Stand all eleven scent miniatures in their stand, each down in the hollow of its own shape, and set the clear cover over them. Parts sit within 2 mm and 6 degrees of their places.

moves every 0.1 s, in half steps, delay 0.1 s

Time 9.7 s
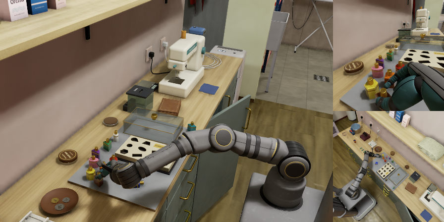C528 R453692485428567519526500597011t513523604i513556605m505536562e552645479

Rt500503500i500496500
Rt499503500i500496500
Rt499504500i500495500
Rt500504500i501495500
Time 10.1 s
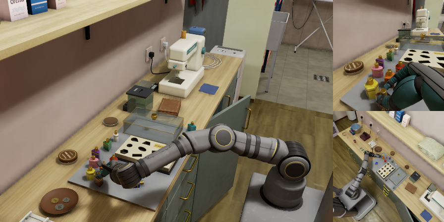C528 R453692485428567519526500597005t513526604i513551605m505536562e552645479

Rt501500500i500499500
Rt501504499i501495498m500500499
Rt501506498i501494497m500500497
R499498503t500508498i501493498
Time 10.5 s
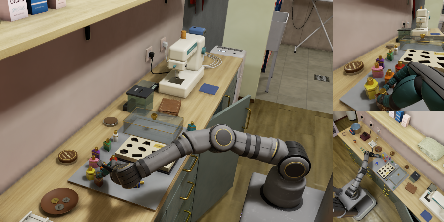C528 R453692485428567519526500597004t513527605i513550606m505537562e552645479

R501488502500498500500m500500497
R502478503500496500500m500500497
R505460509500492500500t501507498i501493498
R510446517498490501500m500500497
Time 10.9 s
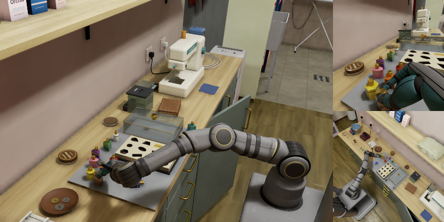C528 R453691485428567519525500597002t512528604i513549606m505537559e553644479

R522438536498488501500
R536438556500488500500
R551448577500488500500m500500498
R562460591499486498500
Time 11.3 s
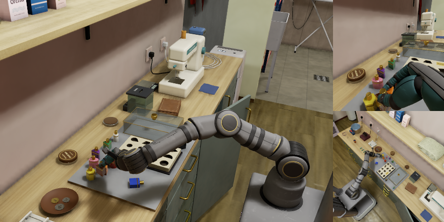C528 R456681490426566514518500598002t513528604i513549606m505537556e557633487

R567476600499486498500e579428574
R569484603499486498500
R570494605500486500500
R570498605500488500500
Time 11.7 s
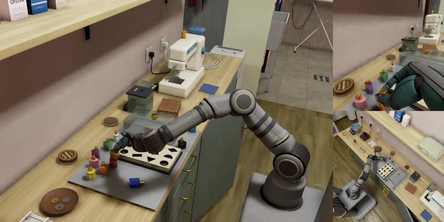C528 R467676506426567507510500600002t513528604i513549606m505537554e571620499

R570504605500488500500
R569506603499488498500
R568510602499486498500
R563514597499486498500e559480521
